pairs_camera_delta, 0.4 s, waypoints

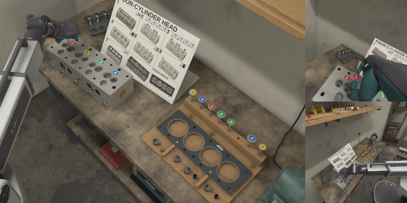R -346 -261 1536, -12 39 91, 71 -61 35, 7, tips 18 27 104, 18 67 105, 7 33 72, -8 29 66, -17 31 59. Base. Camera 1274, 0 -58 -81

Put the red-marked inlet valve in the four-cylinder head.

position x=+0 y=+6 z=+8 grip=-7 thumb thumb_x=+0 thumb_y=+2 thumb_z=-1 index index_x=+1 index_y=-5 index_z=-2 middle middle_x=+0 middle_y=+0 middle_z=+1 ring ring_x=+0 ring_y=+0 ring_z=-1 little little_x=+0 little_y=+0 little_z=+1
